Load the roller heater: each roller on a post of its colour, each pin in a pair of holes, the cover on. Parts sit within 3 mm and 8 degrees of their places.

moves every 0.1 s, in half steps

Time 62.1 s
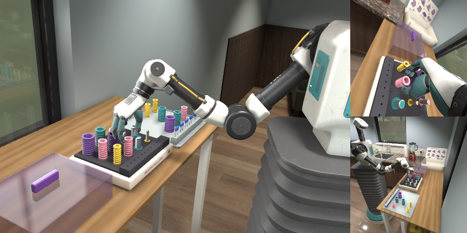C524 R467617483500600500425500433037t515521624i524573626m506573625r490541565l478540558e554598482

R517416529t500498500i500502500m500502500l500499501
R533444562500498500500
R543478587500496500500
R550500598500494500500
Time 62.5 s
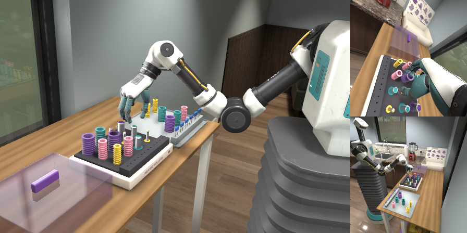C524 R473605495499600500426500432040t515519624i524575626m506575625r490540566l478539559e554598494

R550514598
R549516596501496498500
R548516595500496500500
R549516596500496500500
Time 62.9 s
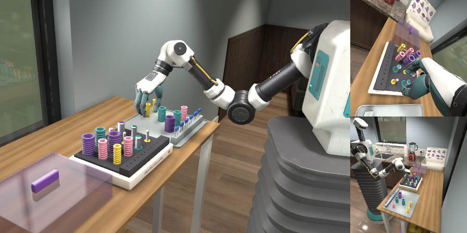C524 R483609516499600500429500430041t515519624i524575626m506575625r490540566l478539559e565599517

R550516598500496500500
R550514598500496500500
R549514596500496500500
R550516598500496500500
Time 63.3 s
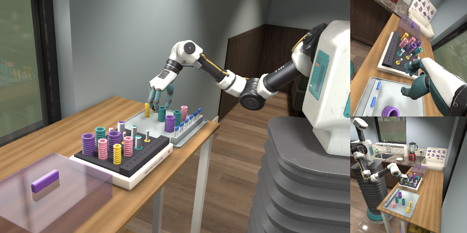C524 R492612535499600500430500428041t515519624i524575626m506575625r490540566l478539559e580593539

R548516597500496500500
R548516597500496500500
R548514597500496500500
R549514596500496500500
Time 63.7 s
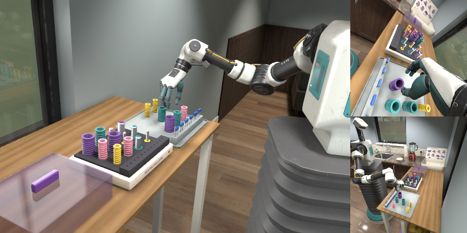C524 R503616558499600500433500426041t515519624i524575626m506575625r490540566l478539559e591582552

R550516598500496500500
R548516597500496500500
R546516589501496498500
R539518575501496498500
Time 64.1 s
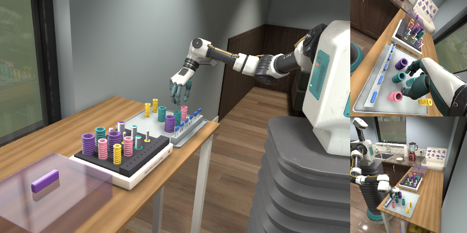C524 R513620579499600500435499424041t515519624i524575626m506575625r490540566l478539559e594574557

R527520552
R514522523
R505516503
R502506497
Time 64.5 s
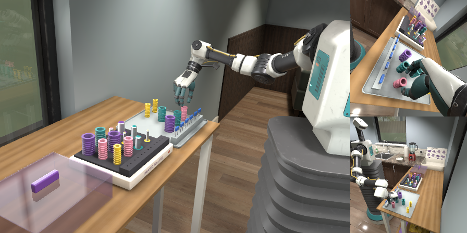C524 R517625587500600499436499423041t515519624i524575626m506575625r490540566l478539559e591574557

hold
hold
R502504497
R501516498
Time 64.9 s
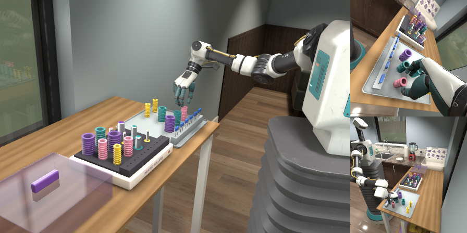C524 R517626587500600500436500423041t515519624i524575626m506575625r490540566l478539559e591575557

R501526498
R500530496t500506500i500494500m500495500
R500524496
R500514496i500494500m500495500
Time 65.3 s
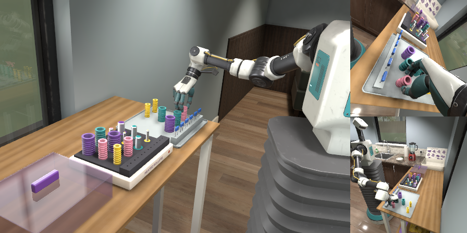C524 R517632587500600500436500423033t515523624i524571626m506571625r490540566l478539559e589577555

R502504497t500504500i500494500m500495500
Rt500504500i500494500m500495500
Rt500504500i500494500m500495500
Rt500499500i500499500m500495500
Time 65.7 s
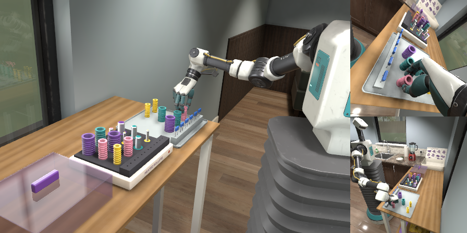C524 R517634587500600500436500423024t515526625i524565626m506566625r490540566l478539559e589577554

Rt500499500m500495500
Rt500505499i499496499m500499499
Rt501512498i499494499m500499499r500501498l501500499
Rt501510498i499496499m500500499r500500497l501501497
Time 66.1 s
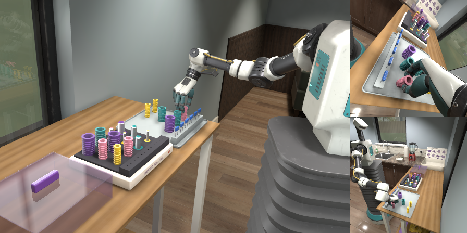C524 R517633587500600500436500423022t515526625i524563626m506564625r490540566l478539559e589577554

R502494497t501510498i499495499m500497499r500500497
R502480497r500500497l501501497
R500460496i499494498r500500497
R499430495i499493498r500500497l500500498
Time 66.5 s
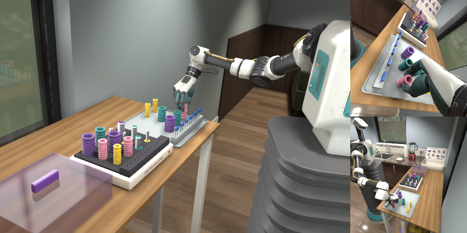C524 R517630587500600500436500423022t515527625i524564626m506564625r490540562l479540555e590576555

R494408487500502500500r500500497l500500498
R475412464500506500500t501510497l500500498
R453434439500512500500r500501497l500501498
R435460423500516500500m500496498l500501498
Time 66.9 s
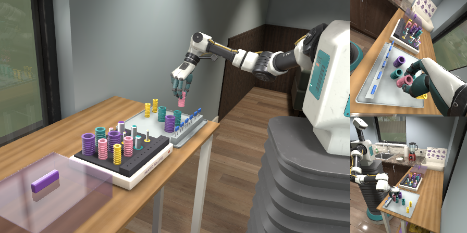C524 R511614580500600500433500426021t515527624i524564626m506564625r490540558l479540553e592572558

R429480417500516500500
R428490414499516502500t501511498r500501499l500501499
R427488416499516502500
R427488416500518500500r500501499
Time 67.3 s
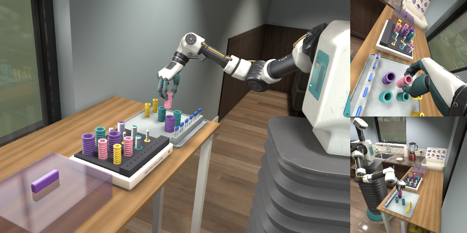C524 R496611563500600500424500435021t514527624i524564626m506564625r490542557l478542551e583581550

R426488413500518500500t502511497i499493498r500501499
R427488411502518501500t502512497
R428488414502516501500
R430488415500516500500
